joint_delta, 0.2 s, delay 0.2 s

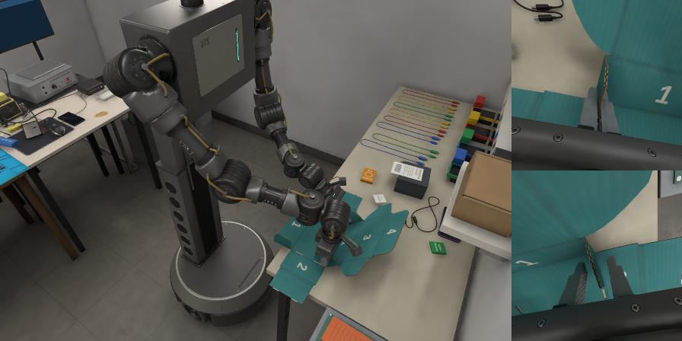R joints 30 -10 -15 54 7 -85 12, 573 -99 61, 0 0 -100, -1 -100 0, 30. L joints 7 1 -36 70 27 -28 13, 564 115 35, 79 -1 -62, -1 -100 0, 2. Torso joints 930. Base. Camera 729 -713 997, -42 61 -68, 84 55 -2

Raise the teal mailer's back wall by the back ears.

R500500500500500500500470 L500500499497501504500498
